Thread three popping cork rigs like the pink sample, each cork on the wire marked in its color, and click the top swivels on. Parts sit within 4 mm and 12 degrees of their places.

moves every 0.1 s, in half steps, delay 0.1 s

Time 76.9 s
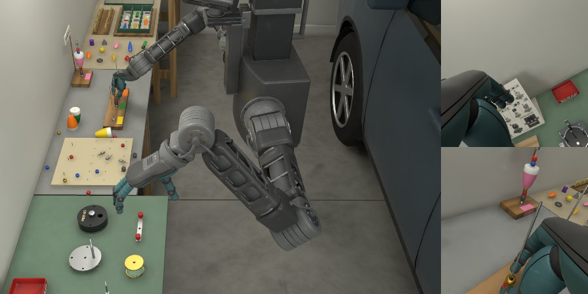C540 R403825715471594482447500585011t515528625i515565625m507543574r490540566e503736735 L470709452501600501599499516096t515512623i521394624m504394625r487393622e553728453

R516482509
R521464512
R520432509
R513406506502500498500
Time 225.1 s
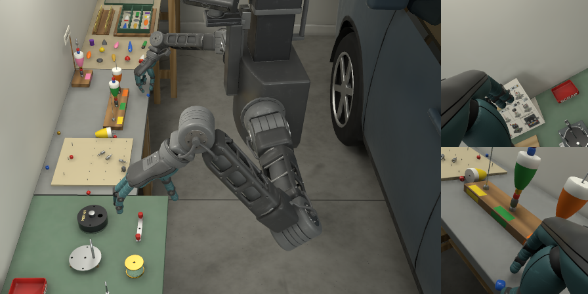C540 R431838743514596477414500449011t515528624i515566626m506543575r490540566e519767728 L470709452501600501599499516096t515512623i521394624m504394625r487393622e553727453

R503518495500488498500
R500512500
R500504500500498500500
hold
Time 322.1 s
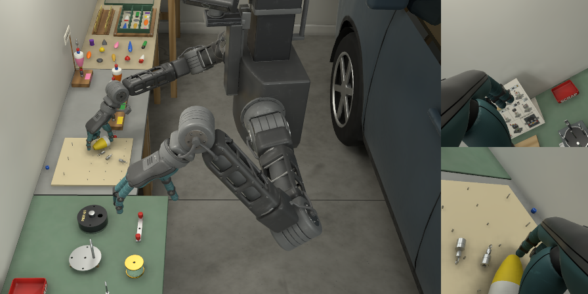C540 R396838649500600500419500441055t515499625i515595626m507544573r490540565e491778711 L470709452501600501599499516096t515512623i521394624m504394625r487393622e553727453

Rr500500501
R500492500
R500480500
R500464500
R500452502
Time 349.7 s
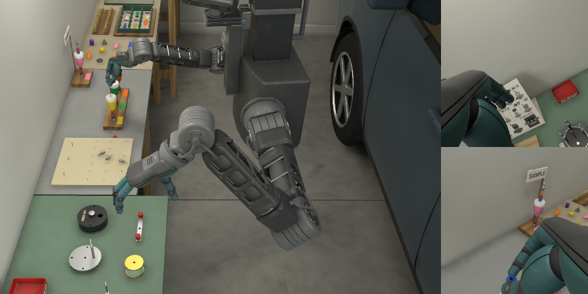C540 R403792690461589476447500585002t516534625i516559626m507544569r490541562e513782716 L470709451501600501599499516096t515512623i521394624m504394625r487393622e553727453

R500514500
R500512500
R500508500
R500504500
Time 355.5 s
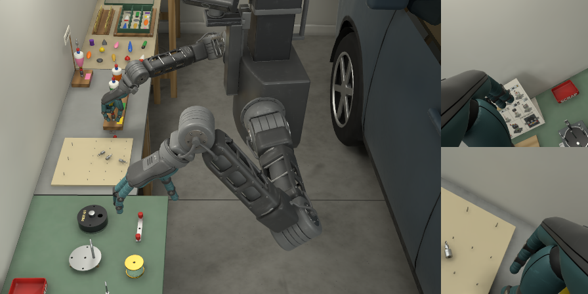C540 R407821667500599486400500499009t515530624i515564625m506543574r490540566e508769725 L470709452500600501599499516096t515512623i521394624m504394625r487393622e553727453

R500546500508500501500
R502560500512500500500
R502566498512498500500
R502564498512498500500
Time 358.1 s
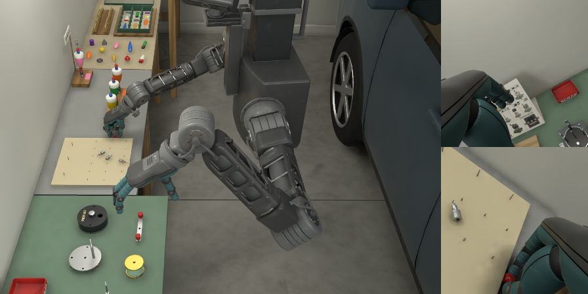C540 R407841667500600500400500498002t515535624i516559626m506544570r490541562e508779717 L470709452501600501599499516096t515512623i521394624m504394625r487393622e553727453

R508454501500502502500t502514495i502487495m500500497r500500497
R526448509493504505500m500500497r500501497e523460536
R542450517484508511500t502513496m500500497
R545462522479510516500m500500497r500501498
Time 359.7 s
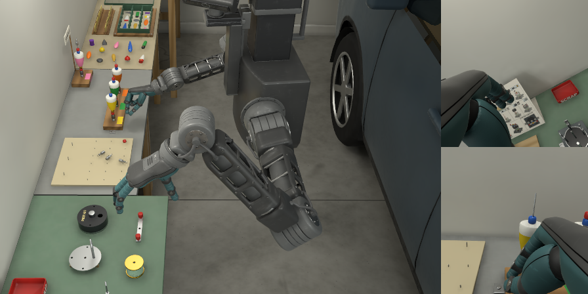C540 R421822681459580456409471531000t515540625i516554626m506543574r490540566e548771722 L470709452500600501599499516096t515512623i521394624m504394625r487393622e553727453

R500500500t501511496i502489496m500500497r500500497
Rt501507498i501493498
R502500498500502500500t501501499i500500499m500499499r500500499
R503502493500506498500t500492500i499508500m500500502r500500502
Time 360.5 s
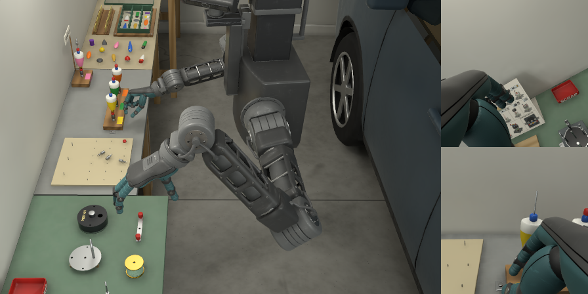C540 R422822679459581459411474537008t515530624i515563625m506543574r490540566e550777717 L470709452500600501599499516096t515512623i521394624m504394625r487393622e553727453

R508508466501534484500
R508508466499534484500
R508506468501534484500
R508508468501534484500
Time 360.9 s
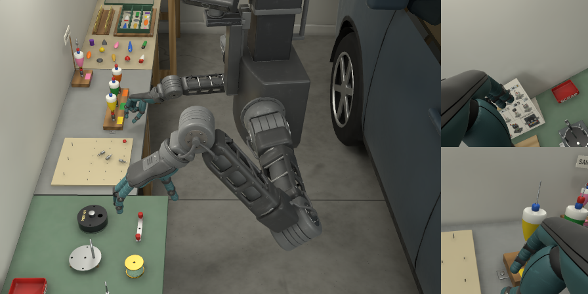C540 R424824673460586469420483557011t515528624i515565625m506544574r490540566e551791701 L470709451500600501599499516096t515512623i521394624m504394625r487393622e553727453

R506508466501534484500e472544428
R506508466501534484500e467538431
R506506468501534484500e465536431
R506510468499534484500e460530436
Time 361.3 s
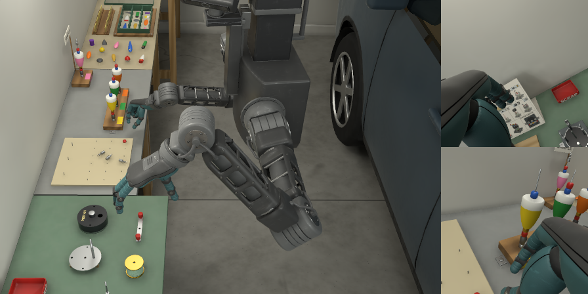C540 R425826667463591479435491575011t515528624i515565625m506544574r490540566e546801685 L470709452500600501599499516096t515512623i521394624m504394625r487393622e553727453

R503516471501534484500e451522454
R498520478501532484500e443516476
R493518485501528486500e444508494
R493516493500522490500e454504504
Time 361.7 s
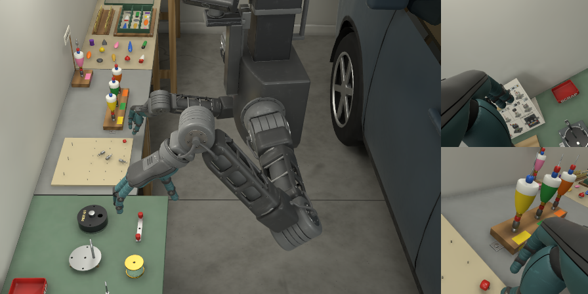C540 R426829661470594487454498589011t515528624i515565625m506544574r490540566e537806675 L470709451501600501599499516096t515512623i521394624m504394625r487393622e553727453

R493512497501514492500e469502500
R498510498499508494500
hold
R500502500
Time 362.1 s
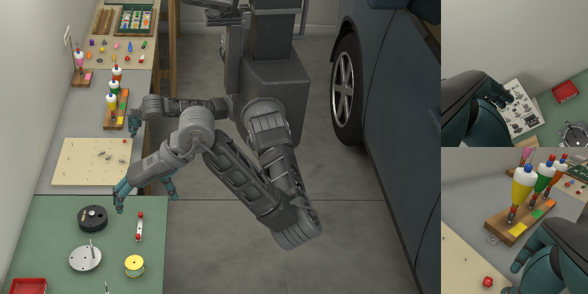C540 R425832660474596490465500594011t515528624i515565625m506544574r490540566e530807674 L470709452501600501599499516096t515512623i521394624m504394625r487393622e553727453

hold
hold
R491506498
R483512495500498500500
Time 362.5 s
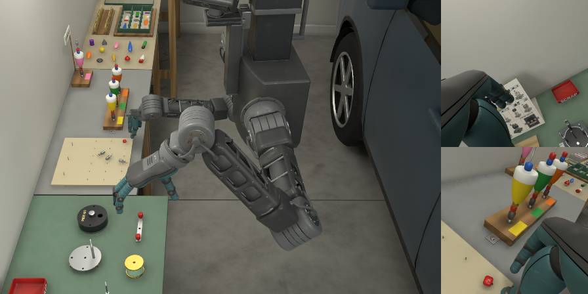C540 R425832660475596490465500594011t515528624i515565625m506544574r490540566e530807674 L470709452501600501599499516096t515512623i521394624m504394625r487393622e553727453

R472520491500496502500
R468526492500494502500
R477526494
R487522496500498500500
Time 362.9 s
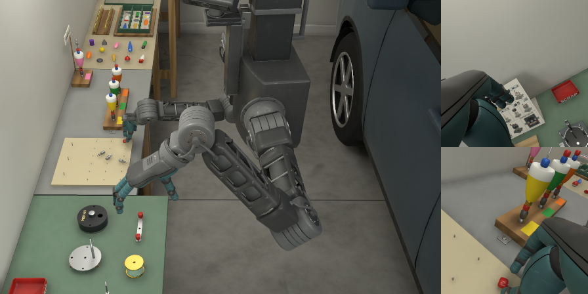C540 R420836659474596490463500593011t515528624i515565625m506544574r490540566e527807673 L470709451501600501599499516096t515512623i521394624m504394625r487393622e553727453

R496516499500498500500
R500510500
hold
R500502500
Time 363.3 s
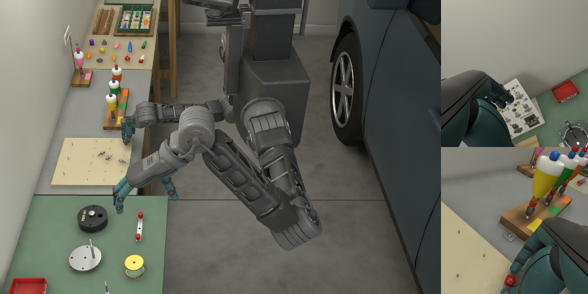C540 R419839658474596489462500592011t515528624i515565625m506544574r490540566e526807673 L470709452501600501599499516096t515512623i521394624m504394625r487393622e553727453

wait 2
Rt500506500i500496500
hold
Ri500495500
R498502502502500500500t500507499i500495500
Rt500507499i500495500
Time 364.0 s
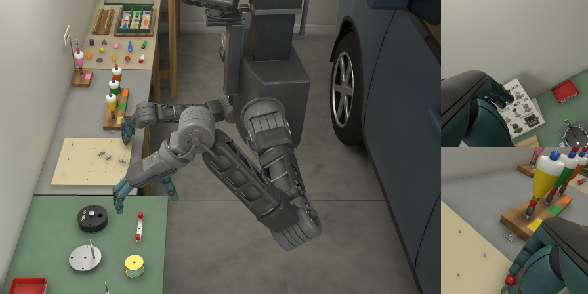C540 R419839658474596489462500592007t515531625i515561625m506544574r490540566e526807673 L470709451501600501599499516096t515512623i521394624m504394625r487393622e553727453

Ri501495500
Rt500503499i500497499
Rt501504498i501496498m500500498r500500498
Rm500500497r500500497
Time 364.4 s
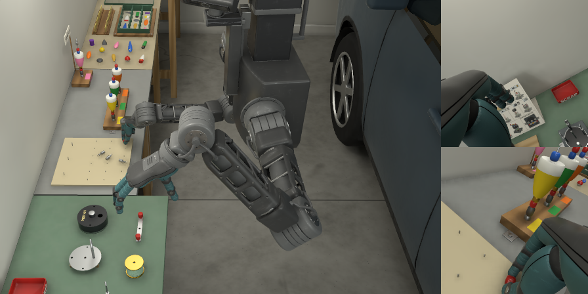C540 R418839658474596490462500592003t515533625i516558626m506544574r490540566e526807673 L470709451501600501599499516096t515512623i521394624m504394625r487393622e553727453

Rt500504499m500500497
Rm500500497r500501498
hold
hold
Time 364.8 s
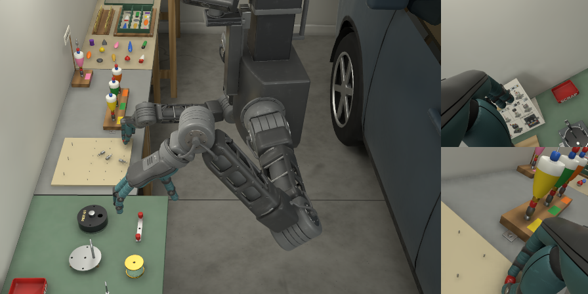C540 R418839658474596490462500592003t515533624i516558625m506544571r490540563e526807673 L470709452500600501599499516096t515512623i521394624m504394625r487393622e553727453

R500494500t501509498i501494499r500500499
R498486498498500502500t501513496i501490497m500500497r500500497
R494474501495500507500t501511497
R493466505492498514500t501506498i501493497m500500497r500500497e509498515
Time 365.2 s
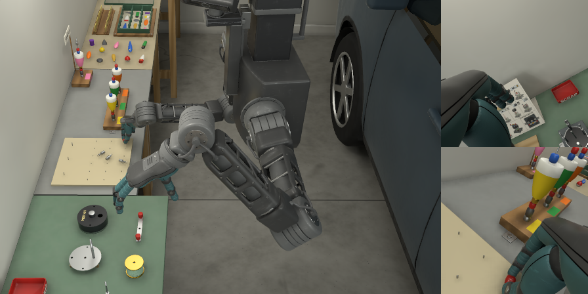C540 R418838658474596490462500592002t515534624i516558626m507544569r490541561e525807673 L470709452501600501599499516096t515512623i521394624m504394625r487393622e553727453

R494460513490498522500t501505499i501495498m500500497r500501498e527494525
R496458521485498531500m500500498
R500460531484498534500
R501466536482496536500m500500501
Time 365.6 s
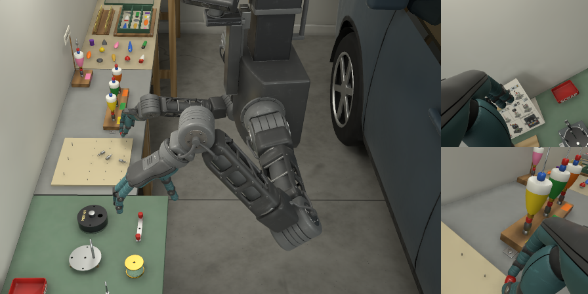C540 R416830660460590482460501592002t515534624i516558625m507544565r490542558e530806677 L470709452500600501599499516096t515512623i521394624m504394625r487393622e553727453

R501470540482496536500
R504474544482498536500i501494498
R504474546482498536500i500495498
R504476546482498536500i501494498e555476524
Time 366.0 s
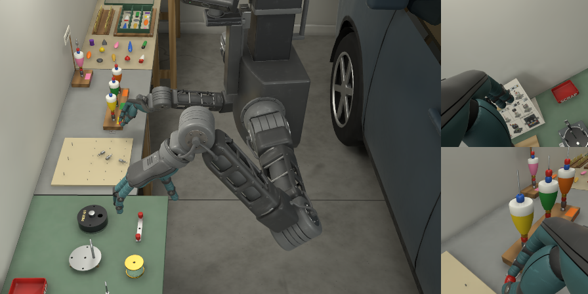C540 R416823668440574470458502591002t515534625i516558625m507544566r490542558e543803683 L470709452500600501599499516096t515512623i521394624m504394625r487393622e553727453

R504476546482496536500i501495499e550478519
R504478546484496534500e546480508
R506480546484498534500e540484499
R506480546482498536500
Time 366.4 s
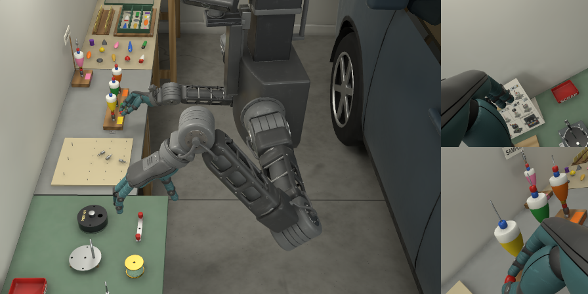C540 R416817677425553460455503589002t515534625i516558625m507544566r490542558e554798687 L470709452501600501599499516096t515512623i521394624m504394625r487393622e553727453

R506482546482498536500
R504480546482498536500
R502480546482498536500
R500480545482496536500r500500501
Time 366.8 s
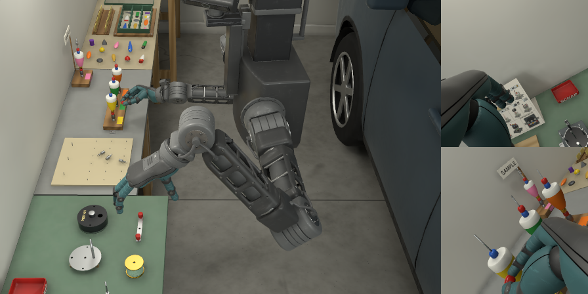C540 R417812686416527453452503588002t515534625i516558626m507544566r490542558e560796684 L470709452500600501599499516096t515512623i521394624m504394625r487393622e553727453

R496478543484496535500
R492478542484498534500
R482478534482498534500
R472480526482498534500
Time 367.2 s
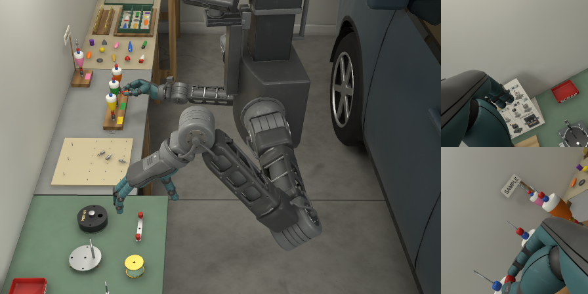C540 R416806696414500449450501586002t515534625i516558626m507544566r490542559e558798682 L470709452500600501599499516096t515512623i521394624m504394625r487393622e553727453

R470486512485498529500
R471494499490498522500
R480500491492500514500
R486502492496500509500
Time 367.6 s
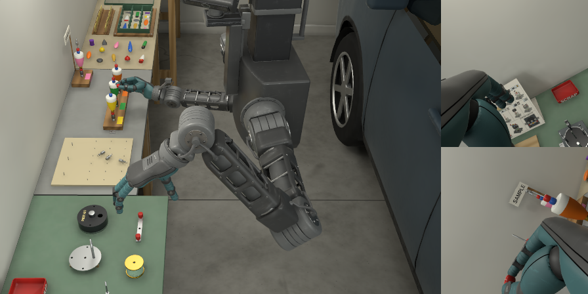C540 R411802699417477449448500585002t515534625i516558626m507544566r490542559e549803679 L470709452501600501599499516096t515512623i521394624m504394625r487393622e553727453

R493502495
hold
hold
R500500500
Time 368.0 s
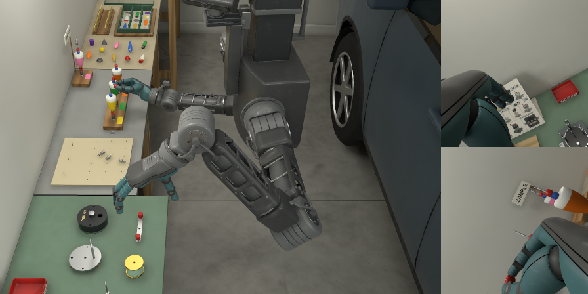C540 R409802698418472450448500585002t515534625i516558626m507544566r490542559e546804677 L470709452501600501599499516096t515512623i521394624m504394625r487393622e553727453

R500498500
R498492498
R497484496
R494474491
R492468489
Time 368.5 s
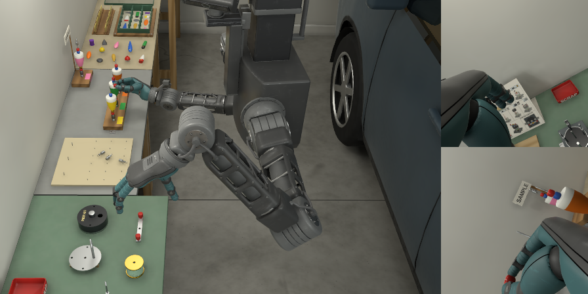C540 R409801697418472450448500585002t515534625i516558626m507544566r490542559e546804677 L470709452501600501599499516096t515512623i521394624m504394625r487393622e553727453

R489466486
R488468482
R485482476
R483498475
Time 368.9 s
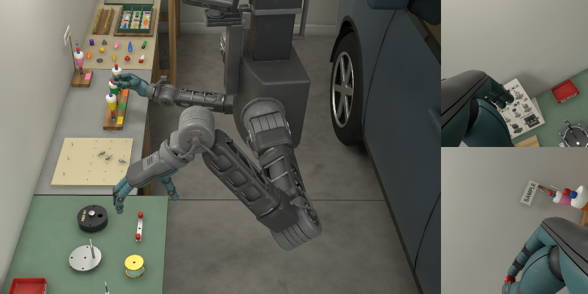C540 R407794694418473450448500585002t515534625i516558626m507544566r490542559e545804677 L470709452501600501599499516096t515512623i521394624m504394625r487393622e553727453

R487508482
R495508493
R500510500
R500510500
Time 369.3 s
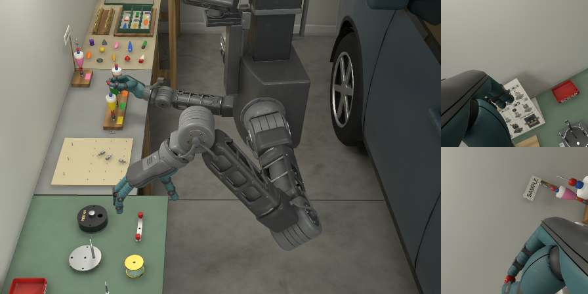C540 R404794691418472450448500585002t515534625i516558626m507544566r490542559e543805674 L470709451500600501599499516096t515512623i521394624m504394625r487393622e553727453

R500510500
R500508500
hold
hold
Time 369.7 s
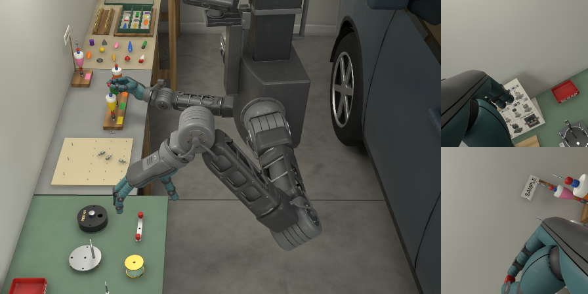C540 R404796691418473450448500585002t516534625i516558625m507544566r490542559e543805674 L470709451501600501599499516096t515512623i521394624m504394625r487393622e553727453

hold
hold
R500504500501500496500
R500510500504500491500
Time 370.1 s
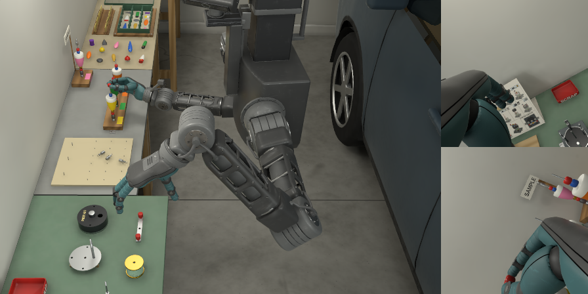C540 R404797691418473450448500585002t516534625i516558625m507544566r490542559e543805674 L470709452501600501599499516096t515512623i521394624m504394625r487393622e553727453

R500514500511500484500
R500516502516500477500
R500518502517500470500
R502518500517500470500
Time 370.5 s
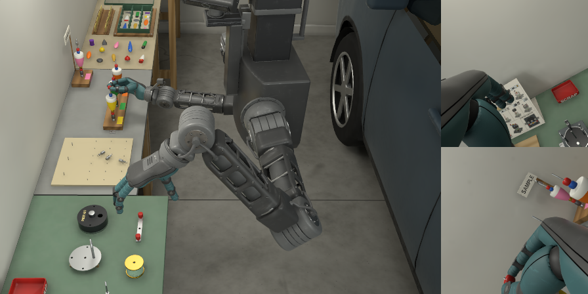C540 R404800691416485448448499585002t516534625i516558625m507544566r490542559e545804678 L470709451501600501599499516096t515512623i521394624m504394625r487393622e553727453

R500514500514500477500
R500512500511500482500
R500508500508498488500
hold
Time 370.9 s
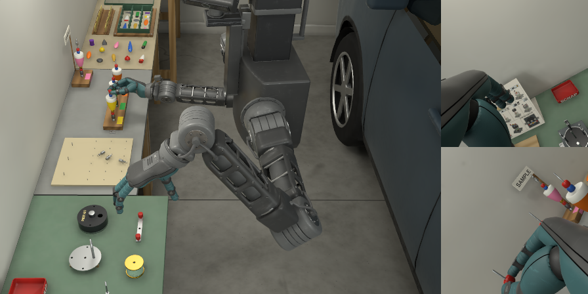C540 R404804691415505448448500585002t516534625i516558625m507544566r490542559e548801686 L470709452501600501599499516096t515512623i521394624m504394625r487393622e553727453

R498502500502500498500
hold
hold
hold
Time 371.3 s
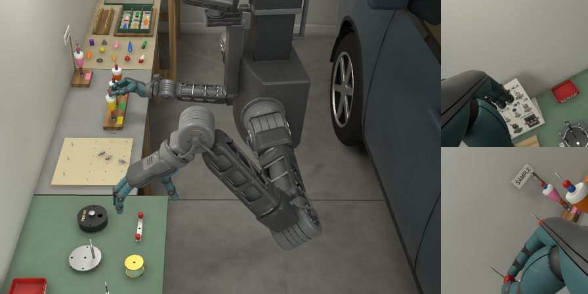C540 R404805691415509448447500585002t516534625i516558625m507544566r490542559e548800687 L470709451501600501599499516096t515512623i521394624m504394625r487393622e553727453

Rt500503499i500498499
Rt500501500i500501500
Rt500498500i500502500
Rt500496500i500504500
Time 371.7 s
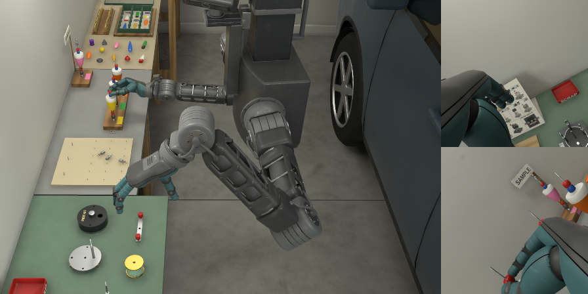C540 R404804691415509448447500585003t516533625i516558625m507544566r490542559e548800687 L470709452501600501599499516096t515512623i521394624m504394625r487393622e553727453

Rt500494500i499507500m500500502r500499502
Rt500496500i499506500m500499505r500499504
Ri499503500m500499505r500499505
Rm500500505r500499504
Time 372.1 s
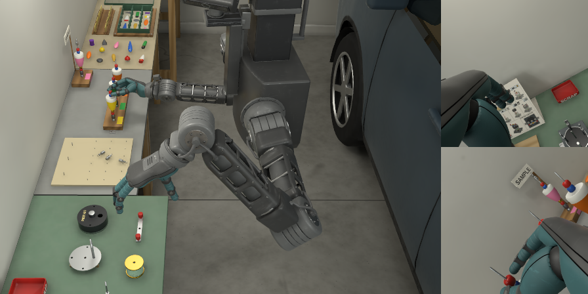C540 R404805691415509448447500585011t515528625i516565625m507544568r490541561e548800687 L470709452501600501599499516096t515512623i521394624m504394625r487393622e553727453

Rm500500502r500499503
Rm499500502
Rt500501500
hold
Rm500500501
